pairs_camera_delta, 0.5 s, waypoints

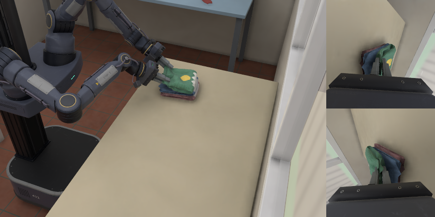R 14 -125 1555, 85 32 43, -53 56 64, 8. L 31 -195 1637, 77 64 9, 53 -55 -64, 8. Base. Camera 996, 2 -76 -65

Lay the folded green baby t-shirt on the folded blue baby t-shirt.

R: position x=-3 y=+14 z=+12 rotation rx=-0.2 ry=+0.0 rz=+0.0 grip=-3 | L: position x=-3 y=+14 z=+12 grip=-2
